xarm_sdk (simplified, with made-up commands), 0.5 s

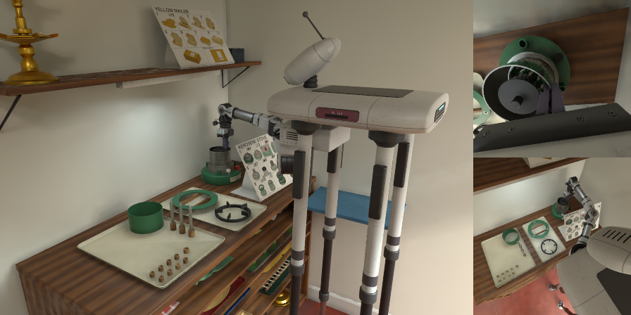R 823 -312 1028, 1 1 -100, 11 -99 -1, 2. Base. Camera -401 1225 1613, 57 -76 -31, -80 -59 -2
arm.set_servo_cartesian([823.4, -311.7, 1028.4, -179.5, -0.8, 6.4])
arm.set_gripper_position(18)
base.move(0.0, 0.0, 0.0)

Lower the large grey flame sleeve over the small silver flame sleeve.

arm.set_servo_cartesian([823.2, -311.9, 1037.1, -179.3, -0.6, 6.4])
arm.set_gripper_position(0)
base.move(-0.2, 0.1, 0.0)
